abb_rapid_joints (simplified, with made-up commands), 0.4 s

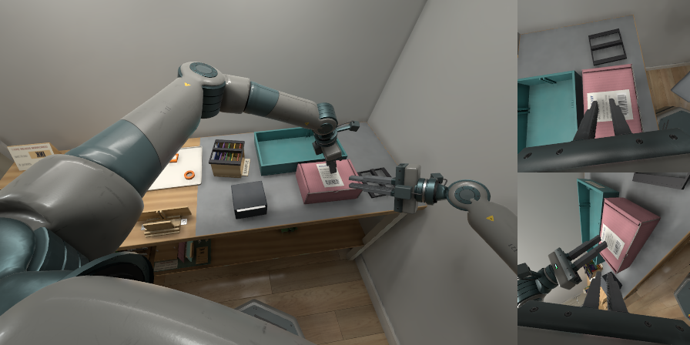R joints 38 47 -48 104 -82 47 68, 605 -115 184, 22 84 -49, -53 -32 -79, 13. L joints 84 14 -107 79 -99 49 10, 708 -45 116, 22 -30 -93, -86 -51 -4, 27. Torso joints 812. Base. Head 21 51. Camera 128 26 730, 58 23 -78, 36 -93 0
T_ROB_R: MoveAbsJ [37.7,47.3,-48.3,104.2,-82.2,47.2,68.4], v10, fine, tool0;
T_ROB_R: g_MoveTo 13.1;
T_ROB_L: MoveAbsJ [83.8,14.0,-107.1,79.2,-99.1,49.2,10.3], v10, fine, tool0;
T_ROB_L: g_MoveTo 26.7;
Set_torso [811.6];
Set_base [0.0,0.0,0.0];
Set_head [21.1,51.3];

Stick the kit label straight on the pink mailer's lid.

T_ROB_R: MoveAbsJ [38.2,52.7,-46.5,111.8,-80.8,47.8,73.5], v150, fine, tool0;
T_ROB_L: MoveAbsJ [83.0,13.3,-108.0,81.8,-102.6,48.8,15.1], v80, fine, tool0;
Set_base [-0.1,0.1,0.0];
Set_head [21.0,51.4];
